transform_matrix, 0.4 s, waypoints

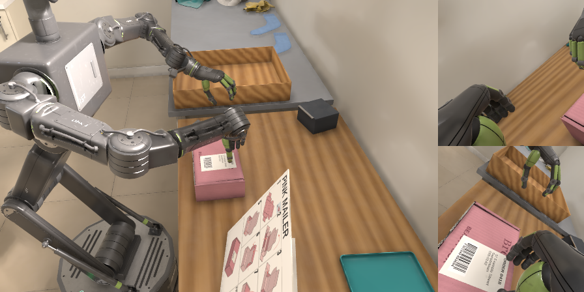R 517 20 900, -2 2 -100, -14 99 2, 44, tips 14 17 125, 21 76 125, 4 76 125, -13 77 122, -27 79 109. L 457 260 948, 41 -12 -90, -91 6 -42, 54, tips 15 -13 124, 21 -81 125, 4 -81 125, -13 -82 121, -27 -82 109. Base. Camera 660 -858 1639, -15 77 -62, 98 17 -3
right matrix: -0.989 -0.145 -0.016 0.517 -0.145 0.989 0.018 0.020 0.014 0.020 -1.000 0.900; gripper: 0.044; thumb: 0.014 0.017 0.125; index: 0.021 0.076 0.125; middle: 0.004 0.076 0.125; ring: -0.013 0.077 0.122; little: -0.027 0.079 0.109
left matrix: -0.106 -0.906 0.409 0.457 -0.991 0.060 -0.124 0.260 0.088 -0.419 -0.904 0.948; gripper: 0.054; thumb: 0.015 -0.013 0.124; index: 0.021 -0.081 0.125; middle: 0.004 -0.081 0.125; ring: -0.013 -0.082 0.121; little: -0.027 -0.082 0.109
base: 0.000 0.000 0.000

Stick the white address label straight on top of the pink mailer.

right matrix: -0.989 0.126 -0.076 0.510 0.124 0.992 0.027 -0.065 0.079 0.018 -0.997 0.937; gripper: 0.043; middle: 0.004 0.077 0.125
left matrix: -0.106 -0.906 0.411 0.455 -0.991 0.060 -0.122 0.259 0.086 -0.420 -0.904 0.949; gripper: 0.056; thumb: 0.015 -0.012 0.124; index: 0.021 -0.082 0.125; middle: 0.004 -0.082 0.125; little: -0.027 -0.085 0.109
